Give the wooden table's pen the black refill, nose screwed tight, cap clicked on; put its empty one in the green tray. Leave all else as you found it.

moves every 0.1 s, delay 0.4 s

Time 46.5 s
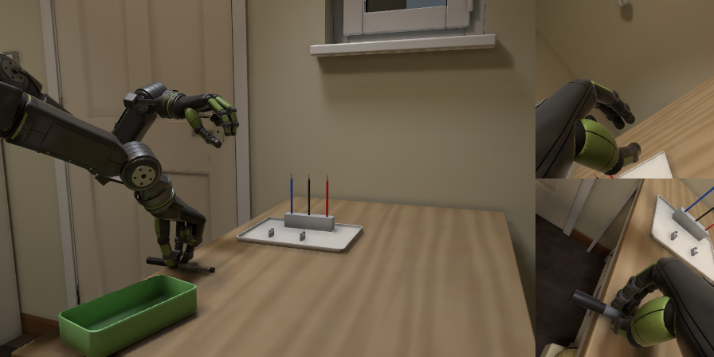C510 R457577465500600500549500587007t514533625i524555626m506556625r490543556l478542551e394497399 L476523498558574465435567535025t515473624i524433625m506432625r490460565l479461559e388540568

L476539497492499482500
L470541496492498484500
R498500500 L466541494492498487500
L464538492493497489500
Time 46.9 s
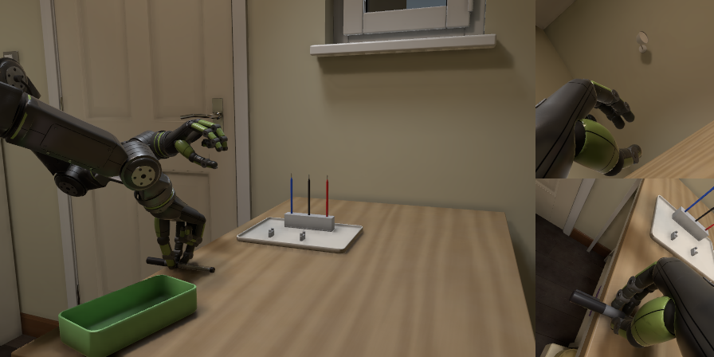C510 R457577465500600500549500587007t515533625i524555626m506556625r490543556l478542551e394497399 L472533497577547456462588528028t515475624i524431625m506432625r490460566l479461560e369553566

L464535491493497490500
L464531489494497492500
L466526489495497493500
L469521490495498494500
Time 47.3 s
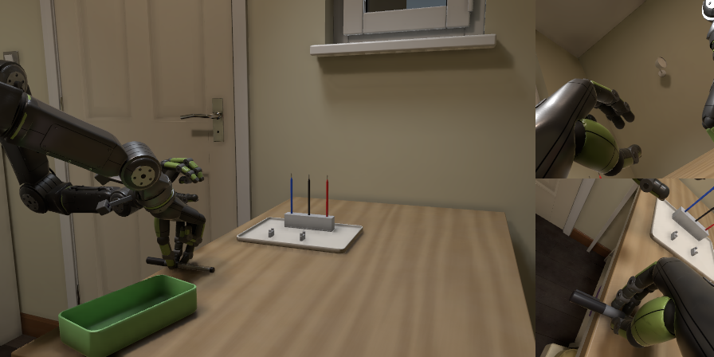C510 R457577465499600500549500587007t515533625i524555626m506556625r490543556l478542551e394497399 L459551496586523454482597516028t515475624i524431625m506432625r490460566l479461560e349562557

L472516491496499496500
L477512493497499497500e490499495
L480509494497498497500e494499498
L484507495498499497500e496499499
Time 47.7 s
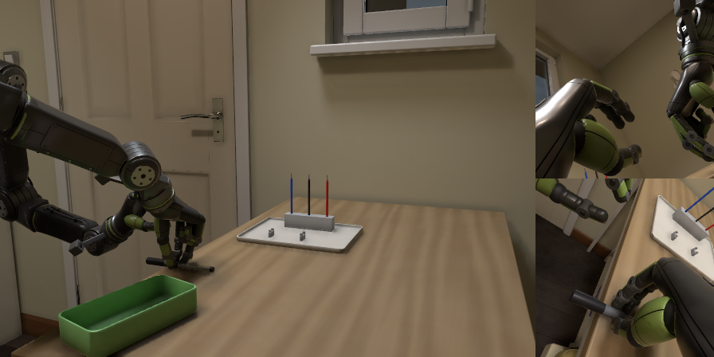C510 R457577465499600500549501587007t515533625i524555626m506556625r490543556l478542551e394497400 L443564492590508457494600506028t515475624i524431625m506432625r490460566l479461560e336565547

L486505495498499498500e496499499
L491502497
hold
hold
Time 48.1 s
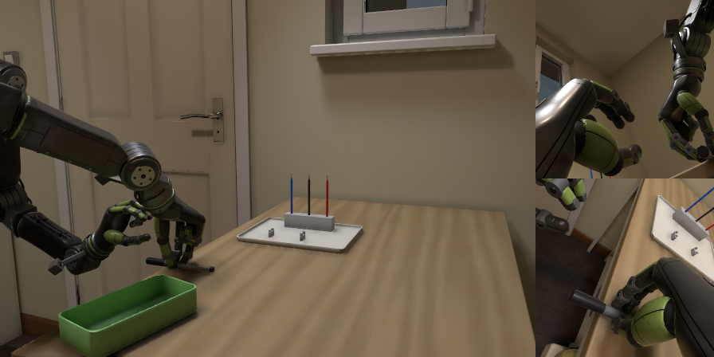C510 R457577465499600500549501587007t515533625i524555626m506556625r490543556l478542551e394497400 L433569490591502459499600501028t515475624i524431625m506432625r490460566l479461560e331565544

hold
L499499500
Rt504516495i499493497m500495498r500499501l500500501
R499502499t505526490i497488495m500490495
R499504499t506532486i497485493m499487493
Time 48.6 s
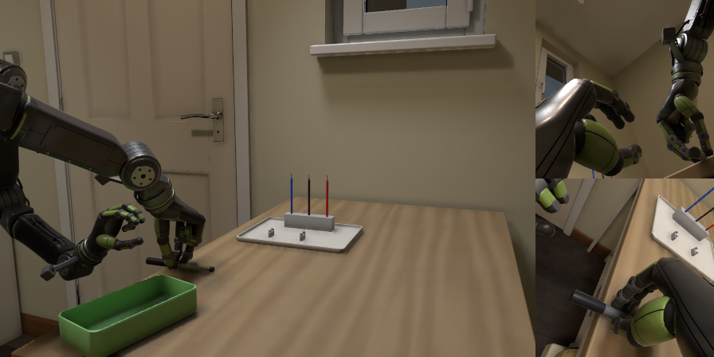C510 R457577465499600500549501587007t515533625i524555626m506556625r490543556l478542551e394497400 L431570489592500460500600500028t515475624i524431625m506432625r490460566l479461560e330565544

R498506500r500501500
R498508500t505531486i497484493
R498509500500500500500i495485493
R498510499r499500499l500500499
hold
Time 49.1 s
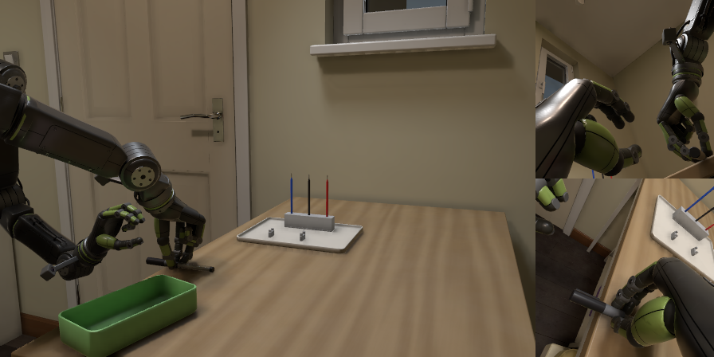C510 R457577465500600500549500587006t515535624i524555626m506556625r490542557l478542552e394497400 L430570489592500460500600500028t515475624i524431625m506432625r490460566l479461560e330565544

R499510499t505531486m500487493
hold
hold
L501503494
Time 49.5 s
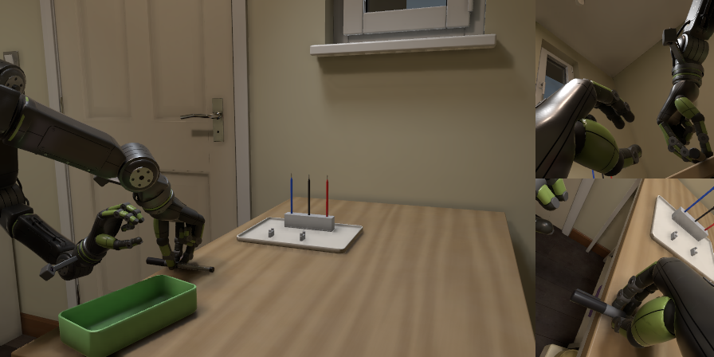C510 R456577465500600500549500587006t514535624i522555625m505556625r490543556l478542551e394498400 L430570489592500460500600500028t515475624i524431625m506432625r490460566l479461560e330565544

L500507487e507503495
L500513478e513505492
L500519471500499500500e518506487
L503517471e517506483
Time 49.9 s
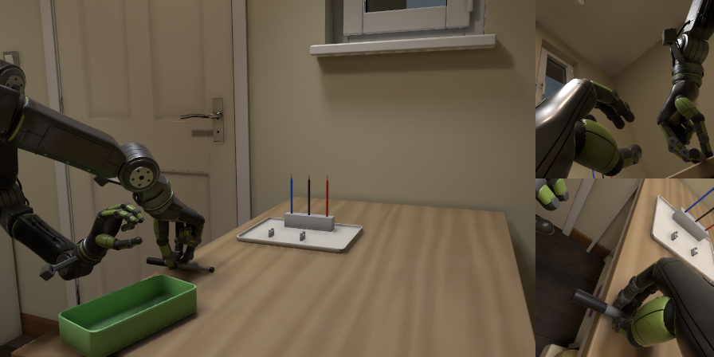C510 R456577465500600500549500587006t513534624i522555625m504555624r489543556l478542551e394498400 L430570488592500460500600500028t515475624i524431625m506432625r490460566l479461560e330565543

L507512476
L510507485
L511502492
L508500497
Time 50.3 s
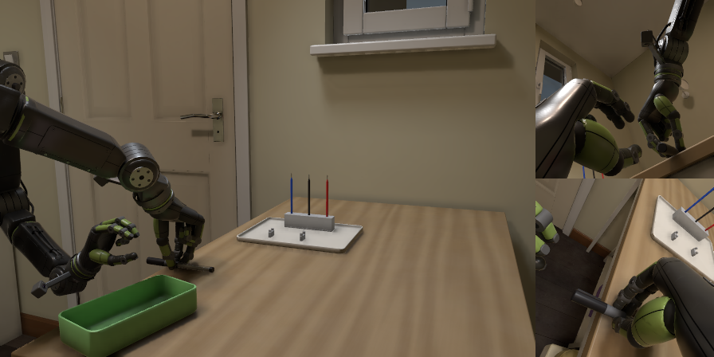C510 R456577465500600500549500587006t513534624i522555625m504555624r489543556l478542551e394498400 L430576479592499461500600500028t515475624i524431625m506432625r490460566l479461560e335567540

hold
hold
hold
L505502499500499500500
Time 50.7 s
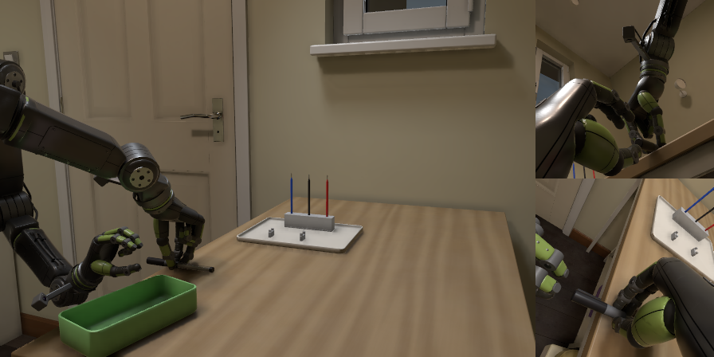C510 R456577465500600500549500587006t513534624i522555625m504555624r489543556l478542551e394498400 L434579473592499461500600500028t515475624i524431625m506432625r490460566l479461560e340568534

L509503497t500498500i500501500
L512503496500499500500t500494499i500503499m500503499r500500499l500500499
L512502495t500499500i500501500m501500500l500501500
L513501495t500496499i500502499m500502499l500500499
L512501496t500502500i500500501m500500501l500500501
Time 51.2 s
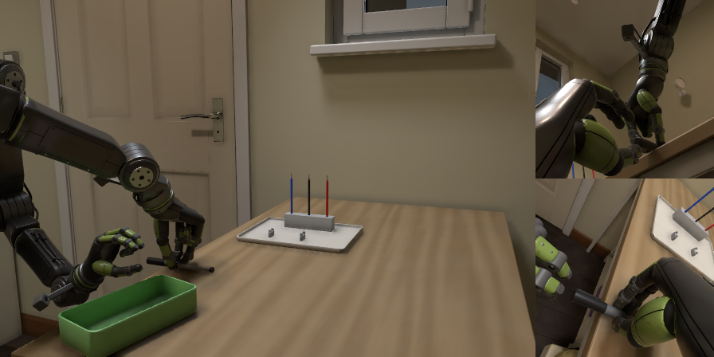C510 R456577465500600500549500587006t513534624i522555625m504555624r489543556l478542551e394498400 L434579473592500461500600500028t515475624i524431625m506432625r490460566l479461560e341568533

L511500496
L509500496r500500501
hold
L502500500
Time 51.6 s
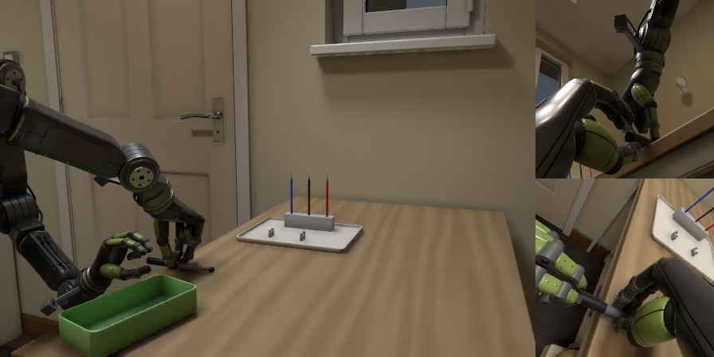C510 R456577465500600500549500587006t513534624i522555625m504555624r489543556l478542551e394498400 L439580471593499462501600500023t515471624i524433625m506433625r490460566l479461559e346569530

hold
L501500500
hold
hold
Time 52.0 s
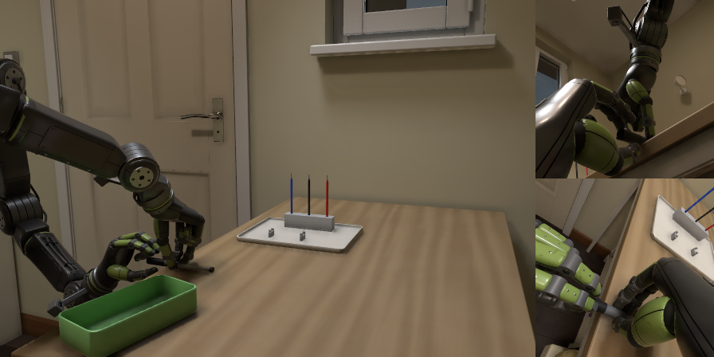C510 R456577465500600500549500587006t514534624i522555625m504555624r489543556l478542551e394498400 L443580470593499462501600500025t515473624i524433626m506433626r490460566l478461560e349569528

hold
hold
L501501500
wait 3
Lt500496500i500507499m500506499
hold
Li500506500m500506500
Lt500497500i500505500m500505500
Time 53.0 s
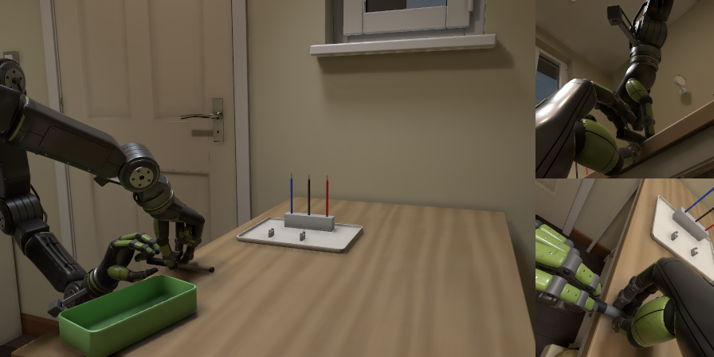C510 R456577465500600500549500587006t513534624i522555625m504555624r489543556l478542551e394498400 L443580470593499462501600500025t515473624i524433626m506433626r490460566l478461560e349569528

Lt500497500i500505500m500505500
Lt500497500i500506500m500505500
L501500500t500496500i500505500m500500499
Lt500501500i500505500m500499499
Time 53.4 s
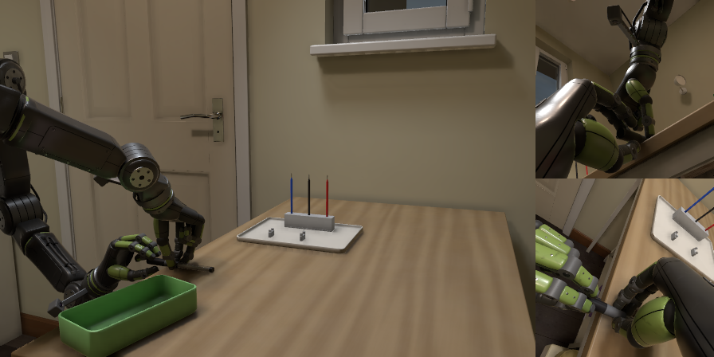C510 R456577465500600500549500587006t513534624i522555625m504555624r489543556l478542551e394498400 L443580470593499462501600500014t515469624i524440626m506440625r490460566l478461560e349569528

Lt500497499i499501499m500503498r500500499l500500499
Lt501493498i499502498m500507498r500500497l501500497
Lt500496499i499500499m500505499
L501500500t500495499i499501499r500500497
